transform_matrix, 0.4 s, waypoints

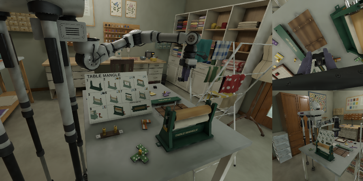R 775 -174 278, 0 0 -100, -30 -95 0, 31. Base. Camera 211 -760 500, 36 85 -39, 93 -37 6
matrix: 0.954 -0.299 0.001 0.775 -0.299 -0.954 0.005 -0.174 -0.001 -0.005 -1.000 0.278; gripper: 0.031
base: 0.000 0.000 0.000

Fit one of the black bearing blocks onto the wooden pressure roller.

matrix: 1.000 -0.025 -0.017 0.828 -0.025 -1.000 0.003 -0.331 -0.017 -0.003 -1.000 0.290; gripper: 0.000
